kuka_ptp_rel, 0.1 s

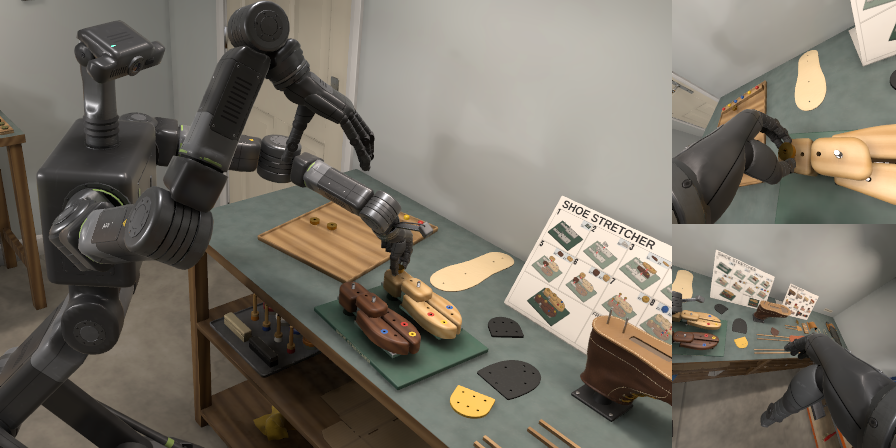R joints 129 48 -64 82 -94 115 -147, 423 -308 578, 0 0 -100, 100 0 0, 96, tips 15 -12 123, 21 106 124, 4 106 125, -13 107 122, -28 104 102. L joints 83 10 -88 55 46 -95 107, 636 142 105, 2 1 -100, -48 -88 -2, 21, tips 15 -29 124, 23 -66 125, 6 -65 125, -10 -43 56, -22 -42 51. Torso joints 302. Base. Camera 364 -1353 1022, 7 88 -47, 100 -5 6

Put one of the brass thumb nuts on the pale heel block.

R: PTP_REL {A1 -0.17, A2 0.11, A3 -0.01, A4 0.27, A5 0.04, A6 -0.10, A7 0.14}
L: PTP_REL {A1 0.26, A2 2.65, A3 -1.29, A4 4.15, A5 0.07, A6 3.60, A7 -3.65}
L: GRIP(6.3)
SET_torso({t1 1.2})
